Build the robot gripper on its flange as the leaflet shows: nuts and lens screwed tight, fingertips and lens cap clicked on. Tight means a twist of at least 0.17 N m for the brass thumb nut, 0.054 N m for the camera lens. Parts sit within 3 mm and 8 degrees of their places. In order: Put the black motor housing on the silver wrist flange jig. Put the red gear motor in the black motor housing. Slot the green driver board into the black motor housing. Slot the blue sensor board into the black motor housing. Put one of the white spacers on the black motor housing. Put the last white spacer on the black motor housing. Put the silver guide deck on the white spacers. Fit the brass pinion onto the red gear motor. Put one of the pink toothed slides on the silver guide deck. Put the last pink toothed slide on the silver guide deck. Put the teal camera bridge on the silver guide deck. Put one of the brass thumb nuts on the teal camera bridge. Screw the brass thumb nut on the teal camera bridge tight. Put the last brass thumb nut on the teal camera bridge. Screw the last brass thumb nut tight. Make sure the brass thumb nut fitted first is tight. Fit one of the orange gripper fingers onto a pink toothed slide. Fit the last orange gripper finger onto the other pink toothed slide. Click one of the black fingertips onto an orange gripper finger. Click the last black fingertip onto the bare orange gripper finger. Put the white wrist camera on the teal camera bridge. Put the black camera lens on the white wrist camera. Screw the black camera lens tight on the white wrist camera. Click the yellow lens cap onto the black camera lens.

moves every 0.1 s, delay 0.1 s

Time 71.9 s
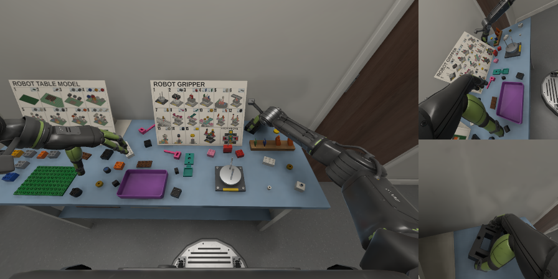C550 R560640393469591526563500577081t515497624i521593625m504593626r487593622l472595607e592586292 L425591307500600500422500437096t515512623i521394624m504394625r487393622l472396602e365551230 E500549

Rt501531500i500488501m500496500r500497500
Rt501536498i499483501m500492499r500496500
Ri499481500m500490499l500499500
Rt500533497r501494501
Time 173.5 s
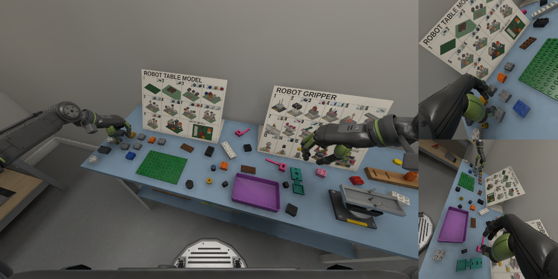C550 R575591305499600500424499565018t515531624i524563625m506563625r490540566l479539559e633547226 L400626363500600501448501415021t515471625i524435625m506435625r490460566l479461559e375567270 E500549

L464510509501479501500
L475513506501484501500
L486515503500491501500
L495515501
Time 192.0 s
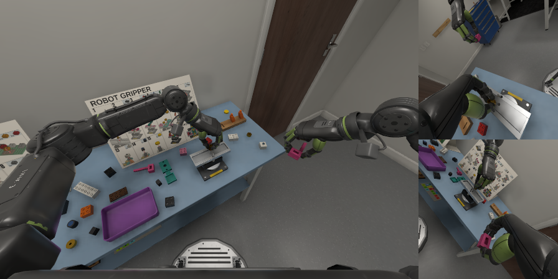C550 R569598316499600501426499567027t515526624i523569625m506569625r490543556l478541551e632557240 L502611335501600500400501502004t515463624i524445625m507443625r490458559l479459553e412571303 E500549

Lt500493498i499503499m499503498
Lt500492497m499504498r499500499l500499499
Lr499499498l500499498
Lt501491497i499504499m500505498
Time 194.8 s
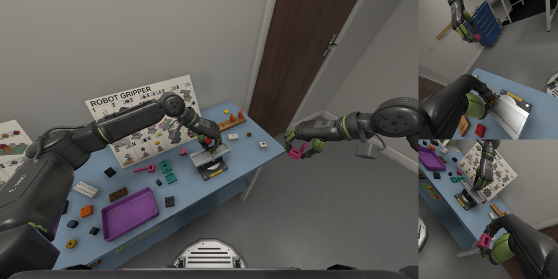C550 R569598316499600501426499567027t515526624i523569625m506569625r490543556l478541551e632557240 L502614335505600501400505502004t515463624i523445625m507443625r490459560l479460554e410574301 E500549

Lt500494498i500503499m499503498
Li500502499
Lt500498500i500501500m500501500
Lt500502500i500498500m501499500
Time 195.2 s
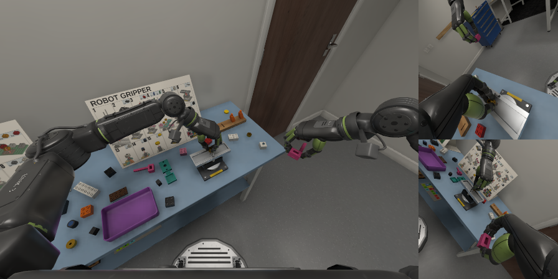C550 R569598316499600501426499567027t515526624i523569625m506569625r490543556l478541551e632557240 L502614335505600501400505502003t515462624i524445625m506444625r490459560l478460555e410574301 E500549

Lt500504500i500496500m501496500
Lt500506500i500494500m500495500
hold
Lt500503500m500497500r500500502l500500502
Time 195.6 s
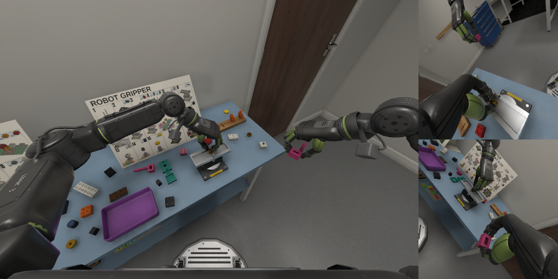C550 R569598316499600501426499567027t515526624i523569625m506569625r490543556l478541551e632557240 L502614335505600501400505502013t515467624i524440625m507439625r490459560l478460555e410574301 E500549

Lr500500503
Ll500500503
Lr500500502
Li500499500r500500502
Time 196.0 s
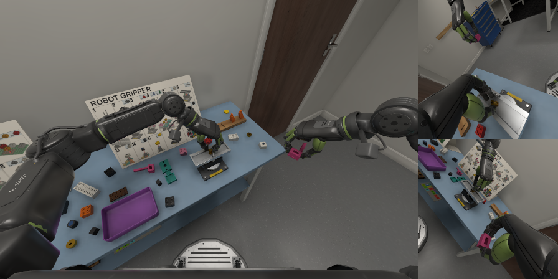C550 R569598316499600501426499567027t515526624i523569625m506569625r490543556l478541551e632557240 L502614335505600501400505502016t515469624i524438625m507437625r490459564l478460558e410574301 E500549

Lr500500502l500500501
hold
R498499501 L499497499r500501501e499495501
R492499509500501500500 L497487498r500501501l501501501
R485498518500502500500 L492477496500499500500
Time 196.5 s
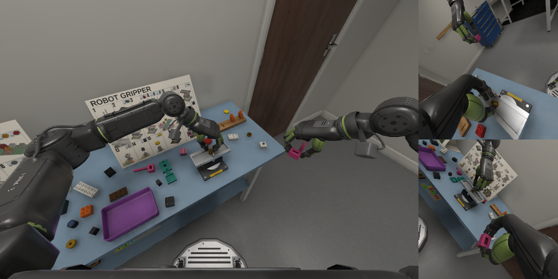C550 R568598318499600501426499567027t515526624i523569625m506569625r490543556l478541551e632559243 L502611335505600501400505502017t515469624i524437625m507437625r490460565l478460559e409572301 E500549

R474499526500503500500 L477476491500494500500
R464499528500504499500 L462481485500489501500
R454498522500505499500 L452486481500488501500
R449498514501506500500 L450489480500488501500
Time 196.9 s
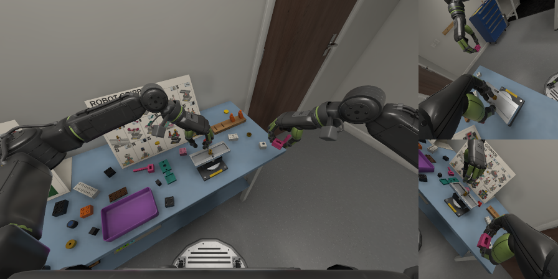C550 R554598329499600500430499571027t514526624i523569625m506569625r490543556l478541551e624570262 L487603329504600502401504489017t515469624i524437625m507437625r490460566l479461559e395568293 E500549

R447499508501506500500 L451490480499487501500
R448499506501505499500 L453490480499487501500e462486460
R447499505501505500500 L453490480499487501500
R447499505501505500500 L452490480499487501500
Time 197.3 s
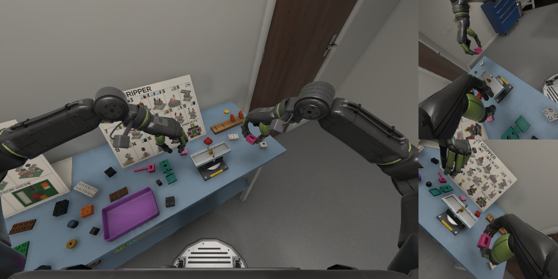C550 R534598333500600501435499576027t514526624i523569625m506569625r490543556l478541551e615574276 L469600323503600502404503472017t515469624i524437625m507437625r490460566l479461559e382564281 E500549

R447499505500505500500 L452490480499488501500
R447498505500505500500e456501534 L452490480499488501500
R448499505501505500500e455499530 L452490481500487501500
R448499505501504500500 L453490481499487501500
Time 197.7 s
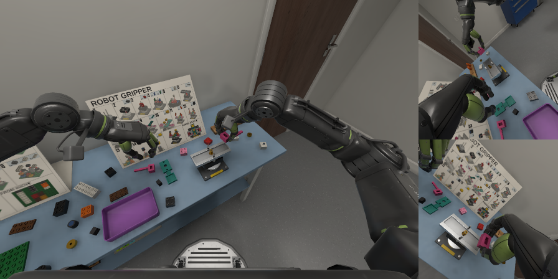C550 R508598336500600501442499581027t514526624i523569625m506569625r490543556l478541551e592577296 L445595314501600502412502452017t515469624i524437625m507437625r490460566l479461559e368556252 E500549

R449499504501504500500 L457490481499488501500
R450500503501505500500 L461491483499489501500
R460507493501506500500 L471493487499492501500
R473515482500506501500 L482495492500495500500
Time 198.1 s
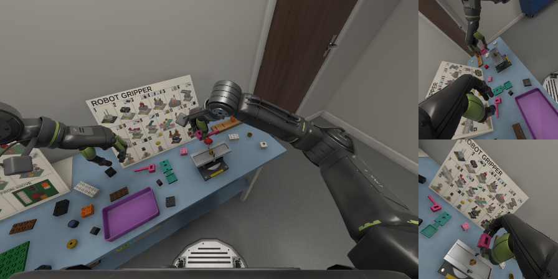C550 R488599337501600501448500585027t514526624i523568625m506569625r490543556l478541551e573577304 L428592307500600501421501439017t515469624i524437625m507437625r490460566l479461559e366551232 E500549

R494522474500505501500t504527490m499487495 L492497496500498500500
R511527472501504500500
R512525481
R506520492
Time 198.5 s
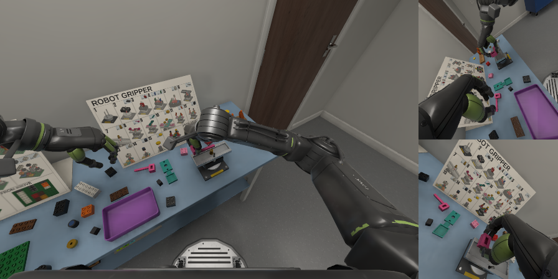C550 R487610327500600501453499588027t515526624i523569625m506569625r490543556l478541551e573584301 L426592307500600501422501437017t515469624i524437625m507437625r490460566l479461559e365550230 E500549

R501512498
R500506499
hold
hold
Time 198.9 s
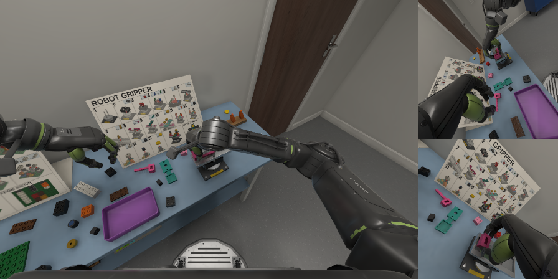C550 R487614326500600501453499588027t515526624i523569625m506569625r490543556l478541551e574587300 L426592307500600501422501437017t515469624i524437625m507437625r490460566l479461559e366550230 E500549

hold
R502499499
hold
hold
hold
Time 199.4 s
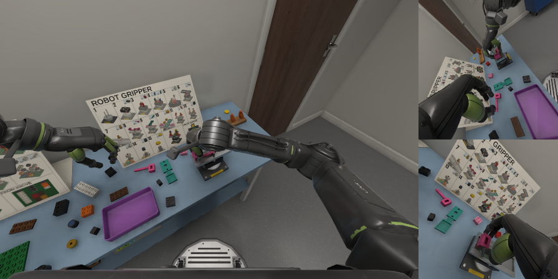C550 R488614326500600501453499588027t515526624i523569625m506569625r490543556l478541551e574587300 L426592307500600501422501437017t515469624i524437625m507437625r490460566l479461559e366550230 E500549

hold
L502498499
L503498499
R502498499t502526491
Re501497501
R501499499
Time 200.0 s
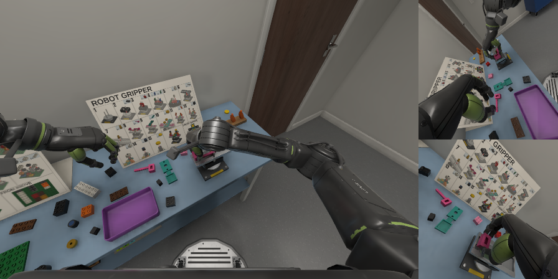C550 R488614326500600501453499588027t515526624i523569625m506569625r490543556l478541551e574586300 L426592307500600501422501437017t515469624i524437625m507437625r490460566l479461559e366550230 E500549

hold
R502500498
R503500498500499500500
R503501498500498500500
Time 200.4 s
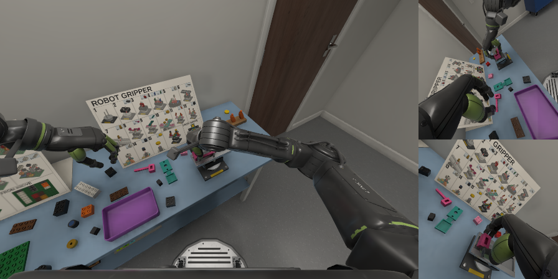C550 R488614326500600501453499588027t515526624i523569625m506569625r490543556l478541551e575586300 L426592307500600501422501437017t515469624i524437625m507437625r490460566l479461559e366550230 E500549

hold
hold
R501499498 L501499499
hold
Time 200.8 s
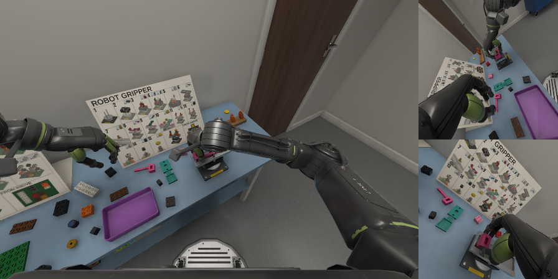C550 R488615326500600501451499587027t515526624i523569625m506569625r490543556l478541551e575586300 L426592307500600501422501437017t515469624i524437625m507437625r490460566l479461559e365550230 E500549

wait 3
R501499500
hold
R500499500
hold
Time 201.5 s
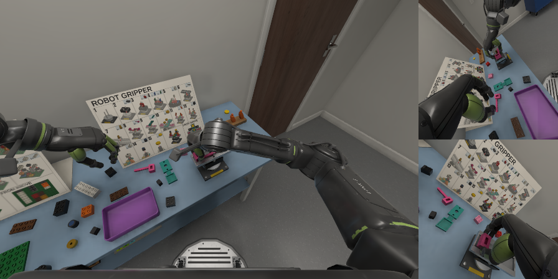C550 R489615326500600501451499587027t515526624i523569625m506569625r490543556l478541551e575586300 L426592307500600501422501437017t515469624i524437625m507437625r490460566l479461559e365550230 E500549

R501499499
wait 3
R501500499
hold
R501500499
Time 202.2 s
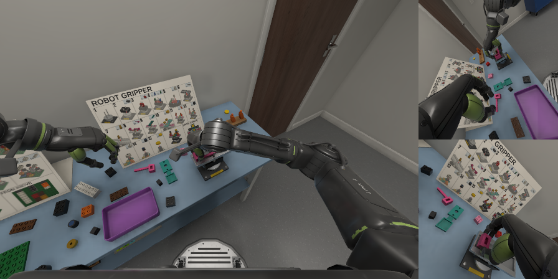C550 R488615326500600501451499587027t515526624i523569625m506569625r490543556l478541551e575586300 L426592307500600501422501437017t515469624i524437625m507437625r490460566l479461559e365550230 E500549

R501500499
R501501499
R501501499
R501502499
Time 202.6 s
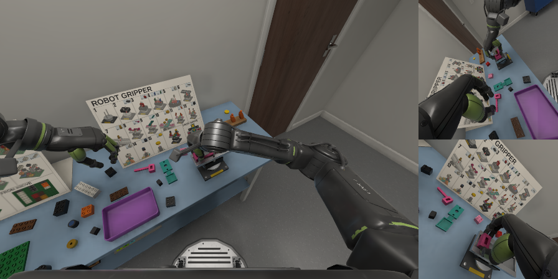C550 R488616326500600501451499587027t515526624i523569625m506569625r490543556l478541551e576587299 L426592307500600501422501437017t515469624i524437625m507437625r490460566l479461559e366550230 E500549

R501503499
R501503499
R501503499
hold
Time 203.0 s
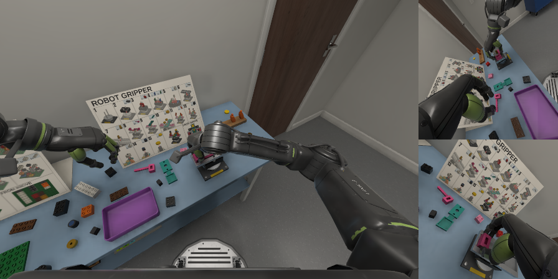C550 R488617326500600501451499587027t515526624i523569625m506569625r490543556l478541551e576588299 L426592307500600501422501437017t515469624i524437625m507437625r490460566l479461559e366550230 E500549

hold
R500499498
hold
hold
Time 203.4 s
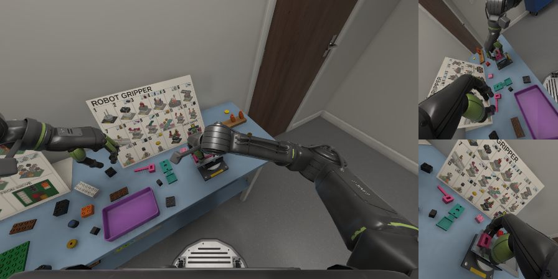C550 R488618326500600501451499587027t515526624i523569625m506569625r490543556l478541551e575588299 L426592307500600501422501437017t515469624i524437625m507437625r490460566l479461559e365550230 E500549

hold
Rt501514497i499493499m500493498
Rt500501500i500499500m500499500
Rt500498500i500502500m500502500
Rt500497500i500504500m500504500
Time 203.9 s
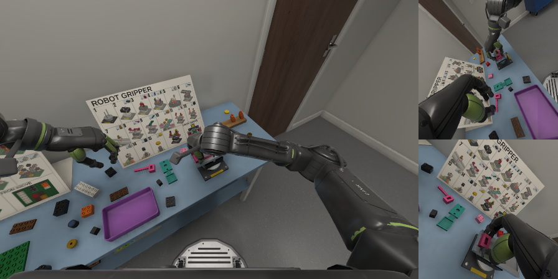C550 R488618326500600501451499587030t515525624i523569625m506569626r490543556l478541551e575588299 L426592307500600501422501437017t515469624i524437625m507437625r490460566l479461559e366550230 E500549

Rt500495500i500506500m500506500r500499502l500499501
Rt500495500i500505500r500496503l501497503
Ri500501500m500502500r500499505l500498505
Rt500499500r500499503
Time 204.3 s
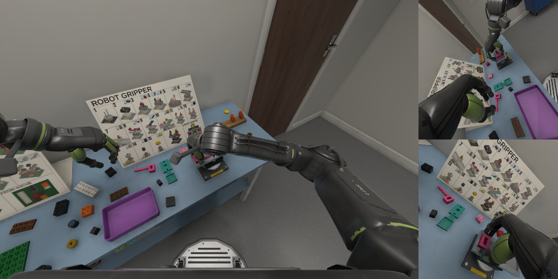C550 R488618326500600501451499587041t515520624i523575625m506575626r490541558l479539553e575588299 L426592307500600501422501437017t515469624i524437625m507437625r490460566l479461559e366550230 E500549

Ri500499500r500501505l500500502
Rr500499505l500501503
Rr500499505
Rr500500502
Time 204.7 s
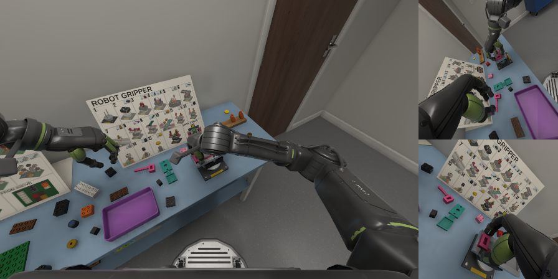C550 R488618326500600501451499587040t515519624i523574625m506575625r490541564l478539557e575588299 L426592307500600501422501437017t515469624i524437625m507437625r490460566l479461559e366550230 E500549

Rr500500501l501500501
R502492499
R502480500
R511474505l500499501
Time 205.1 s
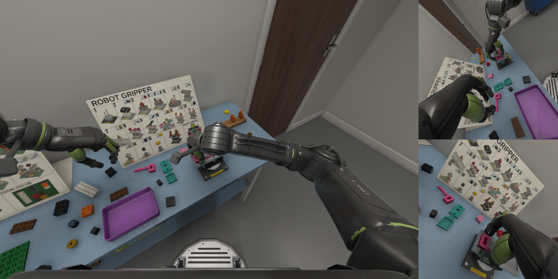C550 R488617326500600501451499587040t515519624i523574625m506575625r490540566l479540558e575588299 L426592307500600501422501437017t515469624i524437625m507437625r490460566l479461559e366550230 E500549

R527477512500502500500
R541483519499504501500e533487494
R547489522499504501500e539489489
R548492522500504500500
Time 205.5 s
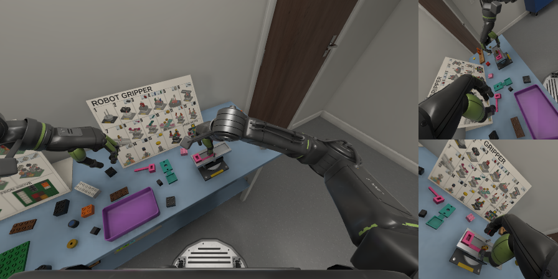C550 R501607332500600500455499589040t515519624i523574625m506575625r490540566l478539559e588581297 L426592307500600501422501437017t515469624i524437625m507437625r490460566l479461559e366550230 E500549

R545492521500504500500
R538493518500503500500
R529495513500503500500
R518497507
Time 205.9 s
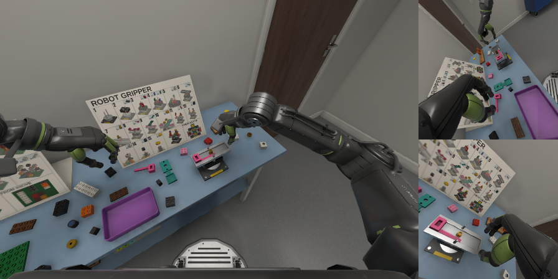C550 R518605341500600500459500591040t515519624i523574625m506575625r490540566l478539559e598578291 L426592307500600501422501437017t515469624i524437625m507437625r490460566l479461559e365550230 E500549

R508498503
hold
hold
hold
B497506500
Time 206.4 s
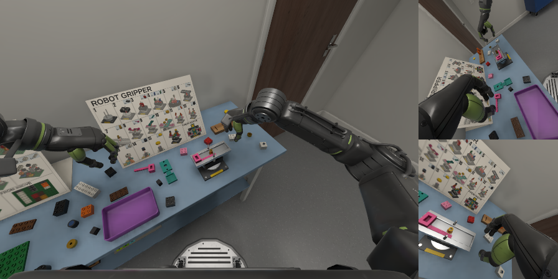C550 R521604342500600500460500592040t515519624i523574625m506575625r490540566l478539559e600578291 L426592307500600501422501437017t515469624i524437625m507437625r490460566l479461559e365550230 E500549

B491516500
B484527500
B478537500
B473546500
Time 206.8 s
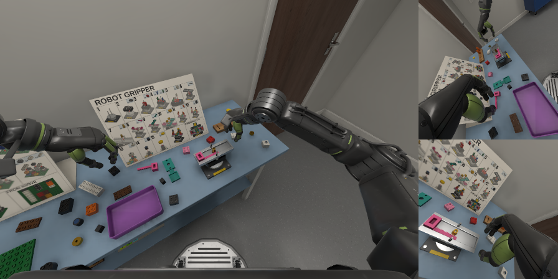C550 R521604341499600500460500592040t515519624i523574625m506575625r490540566l478539559e595578288 L425591306500600500422500437017t515469624i524437625m507437625r490460566l479461559e361549226 E500549

B470551500
B469554500
B469555499
B469553499
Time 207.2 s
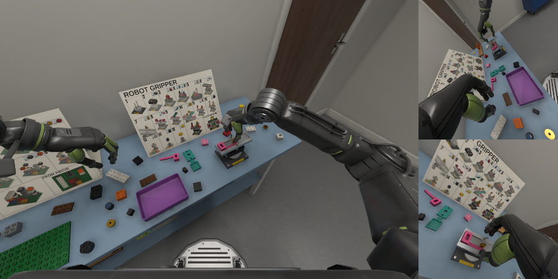C550 R521604342500600501460499592040t515519624i523574625m506575625r490540566l478539559e597578289 L426591307500600501422501437017t515469624i524437625m507437625r490460566l479461559e362550229 E500549

B472547500
B476541500
L504498500500500501500 B481533500
B487522500
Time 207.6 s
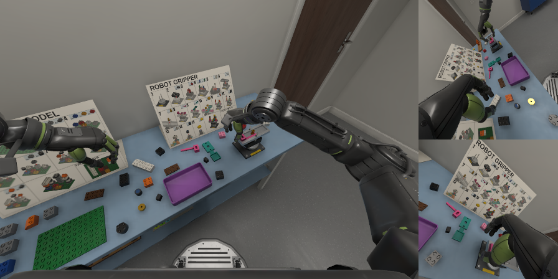C550 R522604343500600501460499592040t515519624i523574625m506575625r490540566l478539559e600578291 L427592307501600501422501437017t515469624i524437625m507437625r490460566l479461559e365550230 E500549

R503500501 B494511500
L504499501
hold
hold
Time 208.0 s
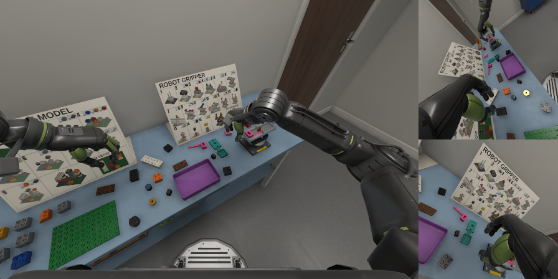C550 R522604342500600501460499592040t515519624i523574625m506575625r490540566l478539559e601578291 L427591307500600501422500437017t515469624i524437625m507437625r490460566l479461559e366550231 E500549

hold
hold
hold
hold
